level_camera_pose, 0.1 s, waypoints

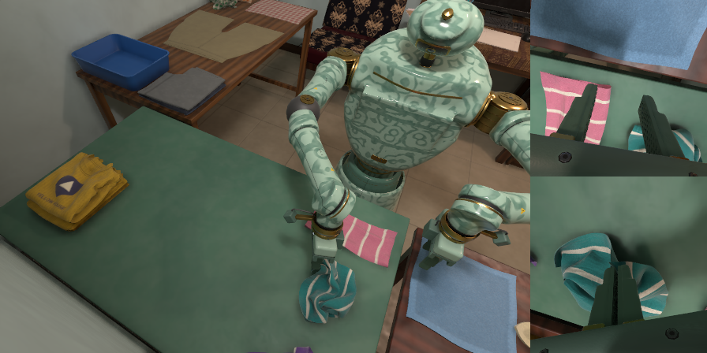R 153 694 297, -4 97 -25, 11 25 96, 2. L 414 639 297, 0 100 0, -48 0 -87, 44. Base. Camera 1541, 3 77 64, 100 -3 0
R538673324496597475511525596002 L603660324500600500452500413044 B500500500

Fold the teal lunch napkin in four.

R537667326497597477511524597005 B499501500
